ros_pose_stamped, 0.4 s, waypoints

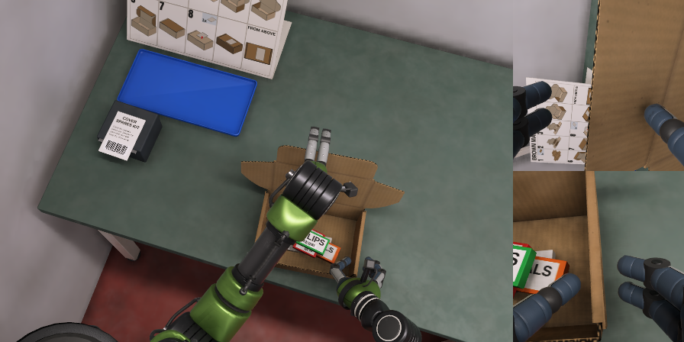R 428 -123 931, 69 -1 -72, -1 -100 0, 28, tips 0 -23 144, 12 23 146, -12 23 146. L 587 17 1147, 83 -1 -56, -56 1 -83, 73, tips 0 45 146, 12 -44 146, -12 -44 147. Base. Camera 127 52 2218, 35 7 -94, 19 -98 0
right_pose: {position: {x: 0.4282, y: -0.1225, z: 0.9310}, orientation: {x: 0.927, y: -0.007, z: 0.374, w: 0.003}}
right_gripper: {position: 0.0283}
right_thumb: {thumb_x: 0.0000, thumb_y: -0.0227, thumb_z: 0.1443}
right_index: {index_x: 0.0115, index_y: 0.0229, index_z: 0.1455}
right_middle: {middle_x: -0.0115, middle_y: 0.0225, middle_z: 0.1456}
left_pose: {position: {x: 0.5868, y: 0.0167, z: 1.1475}, orientation: {x: -0.620, y: 0.629, z: -0.334, w: 0.329}}
left_gripper: {position: 0.0725}
left_thumb: {thumb_x: 0.0000, thumb_y: 0.0453, thumb_z: 0.1455}
left_index: {index_x: 0.0115, index_y: -0.0443, index_z: 0.1464}
left_middle: {middle_x: -0.0115, middle_y: -0.0443, middle_z: 0.1466}
base: {forward: 0.0000, left: 0.0000, turn_left: 0.000}

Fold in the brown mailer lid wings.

right_pose: {position: {x: 0.4294, y: -0.1228, z: 0.9243}, orientation: {x: 0.927, y: -0.006, z: 0.375, w: 0.003}}
right_gripper: {position: 0.0157}
right_thumb: {thumb_x: 0.0000, thumb_y: -0.0162, thumb_z: 0.1452}
right_index: {index_x: 0.0115, index_y: 0.0163, index_z: 0.1464}
right_middle: {middle_x: -0.0115, middle_y: 0.0149, middle_z: 0.1466}
left_pose: {position: {x: 0.5873, y: 0.0154, z: 1.1216}, orientation: {x: -0.615, y: 0.619, z: -0.347, w: 0.343}}
left_gripper: {position: 0.0396}
left_thumb: {thumb_x: 0.0000, thumb_y: 0.0292, thumb_z: 0.1456}
left_index: {index_x: 0.0115, index_y: -0.0273, index_z: 0.1465}
left_middle: {middle_x: -0.0115, middle_y: -0.0273, middle_z: 0.1466}
base: {forward: -0.0001, left: -0.0001, turn_left: 0.000}
